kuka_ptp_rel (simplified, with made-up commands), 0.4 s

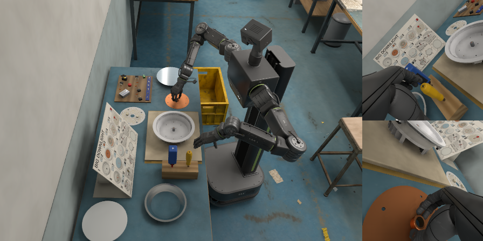R joints 84 80 -120 128 40 -30 38, 389 -250 3, 0 0 -100, 82 57 0, 26, tips 13 20 104, 20 58 105, 5 58 105, -9 34 56, -18 33 50. L joints 134 94 -119 126 91 -67 9, 419 332 238, 0 0 -100, -91 42 0, 81, tips 13 10 103, 18 -89 104, 3 -90 105, -11 -90 102, -24 -88 86. Torso joints 701. Base. Camera 847 1167 1410, -22 -64 -74, -96 28 5

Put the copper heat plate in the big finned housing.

R: GRIP(4.1)
R: SET_thumb({thumb_x 0.7, thumb_y 8.9, thumb_z -1.8})
R: SET_index({index_x -0.3, index_y -7.6, index_z -1.1})
R: SET_middle({middle_x 0.0, middle_y -6.0, middle_z -1.3})
R: SET_ring({ring_x 0.0, ring_y 0.0, ring_z -1.5})
R: SET_little({little_x -0.3, little_y 0.0, little_z -1.6})
